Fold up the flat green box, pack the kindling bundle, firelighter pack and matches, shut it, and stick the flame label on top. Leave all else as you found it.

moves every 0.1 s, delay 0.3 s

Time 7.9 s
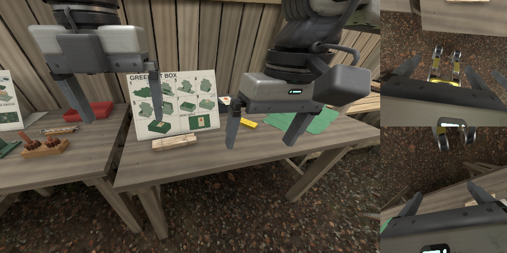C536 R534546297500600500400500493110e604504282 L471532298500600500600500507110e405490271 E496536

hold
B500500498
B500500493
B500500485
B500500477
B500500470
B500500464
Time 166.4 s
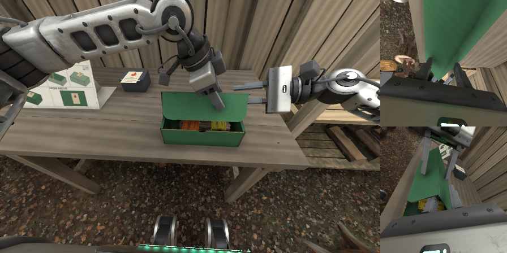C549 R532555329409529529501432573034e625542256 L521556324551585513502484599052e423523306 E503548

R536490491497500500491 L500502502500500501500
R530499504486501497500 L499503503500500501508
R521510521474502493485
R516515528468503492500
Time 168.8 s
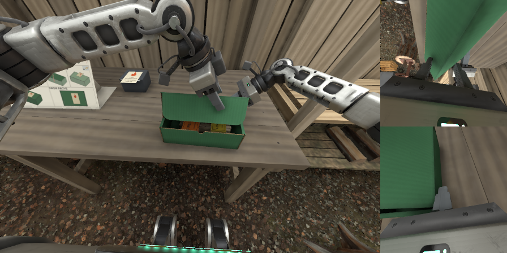C549 R534585354426567502503500600000e603546286 L521556324550586513502484599053e424523306 E503548

L503511501510506499497
L502509501508502499500
L501507502507500499500
L501506503506499499500
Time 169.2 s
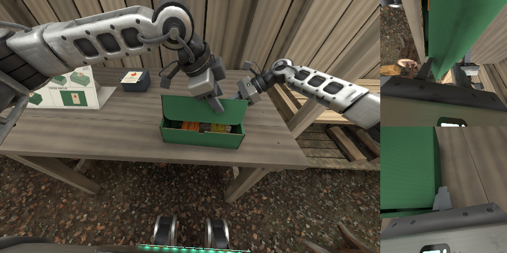C549 R534585354426567502503500600000e603546286 L522559323552584516511474596049e423524306 E503548

L501505504504499499500
hold
L501502505
hold
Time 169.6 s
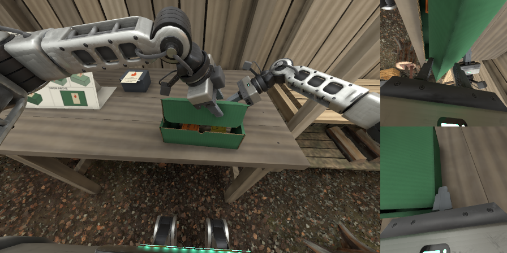C548 R534585354426567502503500600000e603546287 L522561322553582521512468594049e422525305 E503548

hold
L500506503506499499500
L500510501509499499500
L500511500510499499500
L500511501511499498500
L500511501511499498500
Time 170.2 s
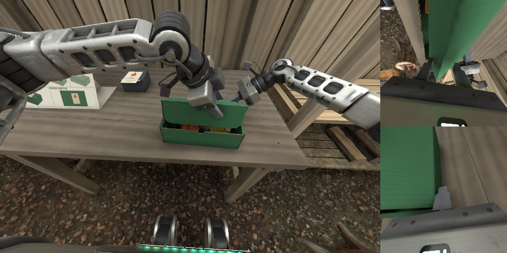C548 R534585354426567502503500600000e603546287 L522563321553580526511463592049e421525305 E503548

L500509501510499499500
L500506502
L500503503503500499500
hold
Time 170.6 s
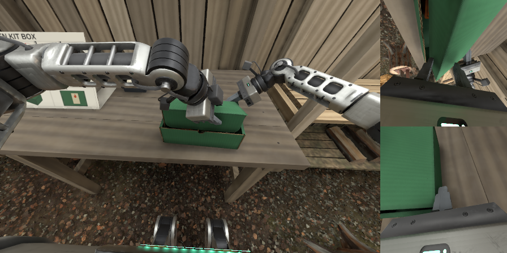C549 R534585354426567502503500600000e603546286 L522567320555576536510451587049e420528305 E503548

hold
L500502503498499501500
L499504502494499501516
L499505497493499501500e499496500
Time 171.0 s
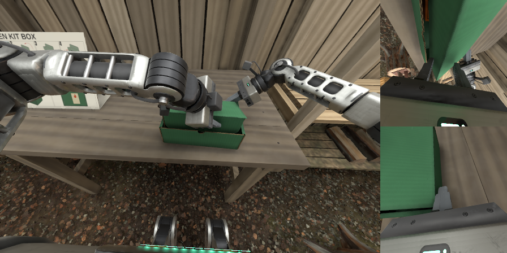C549 R534585354426567502503500600000e603546286 L522568319556574538510449585048e419529305 E503548

L498505493492499501516e501499500
L499508491493500501500e499502500
L499514491495500501500e500507501
L499518492e500509501
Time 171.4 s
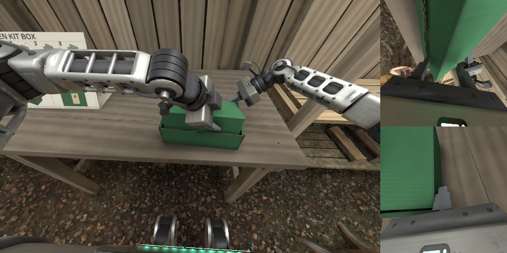C549 R533586353426567501502500600000e603546286 L521569318554578532510457590077e419528305 E503548

L499519493
L499519496
L498523496
L498524496
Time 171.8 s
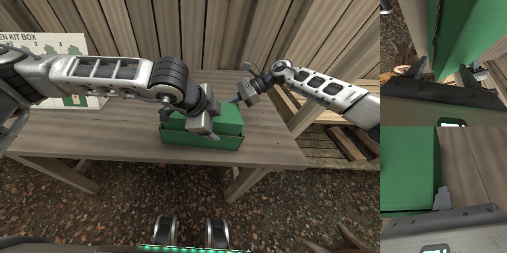C548 R533586353426567501502500600000e603546286 L521574315554579528510461591082e419531305 E503548

L498524496
L498524496491500504506
hold
hold
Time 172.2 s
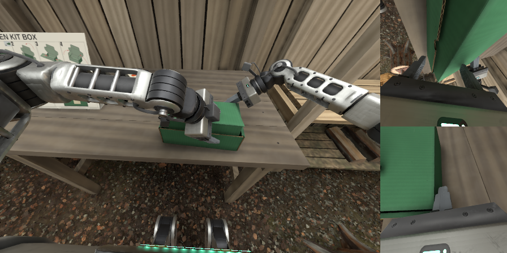C548 R533586353426567502502500600000e603546287 L521575315556576533509454588084e418533305 E503548

hold
hold
R516486504 L499512493490501505500
R531472503 L500500492
R531470489501504504500 L501491495492501503500
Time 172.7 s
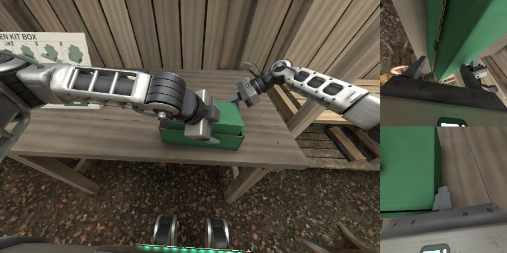C548 R534585353426567501502500600000e603546287 L521575315556576533510454589085e418533305 E503548

R524476473502508509500 L502486503498501501500
R518485462502510513500 L502483507502500500500
R513490457503511514500 L501487506502500500500
R511493455503512514500 L501493504
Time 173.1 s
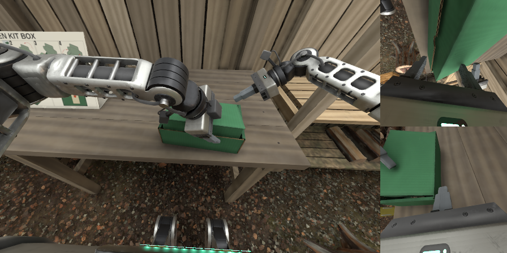C549 R547573346420560509510498599000e614543276 L521570314554580527512461591080e420529305 E503548

R510493454502512515500 L500498502
R510493453502511515500
R510493457503510513500
R507496474502507508500
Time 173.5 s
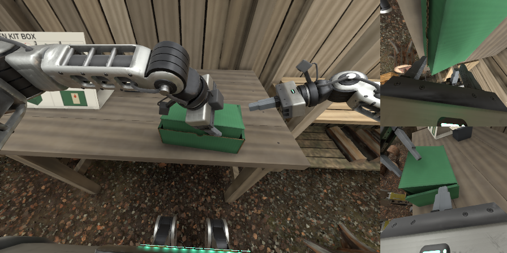C549 R551570328413543525527498596000e628541249 L522568316554579528512460591080e420527305 E503548

hold
hold
hold
hold
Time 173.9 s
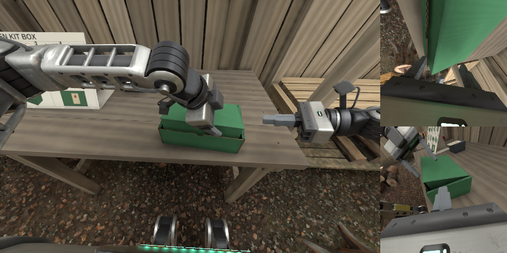C549 R554568316412531536538500593000e631532233 L521568316554579528512460591080e420527305 E503548

hold
hold
L500501500
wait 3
L500508493499500500500
L499514486498500500500
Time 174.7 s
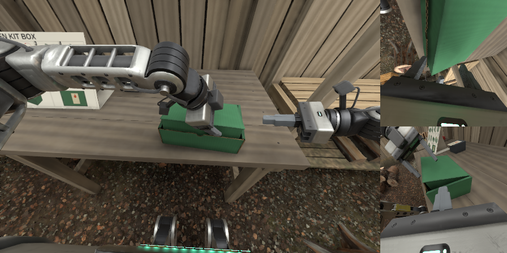C549 R554568317412531535537500593000e631533233 L521568316554579528512460591080e420527305 E503548

L499515488498500500500
L499513494498500500500
L500510497
L499510498
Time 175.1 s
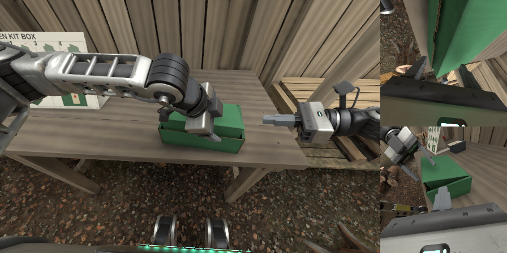C549 R554568317412531535537500593000e631533233 L521572312554580526512461591080e420530305 E503548

L499510498
hold
hold
hold
